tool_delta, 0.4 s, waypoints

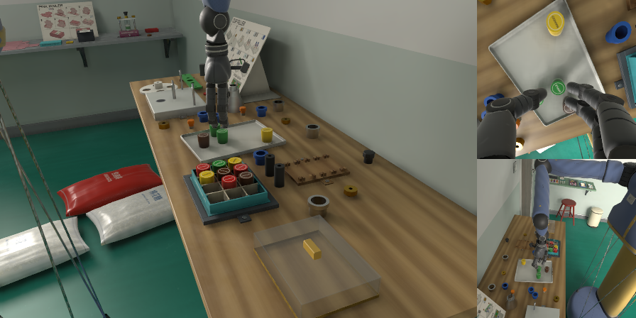R -66 380 1022, 0 100 0, -14 0 -99, 34, tips 0 -29 176, 15 27 178, -15 27 178. Camera 460, -2 45 89, 100 4 0

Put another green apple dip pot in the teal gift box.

R500499530500500500499t500500500i500500500m500500499
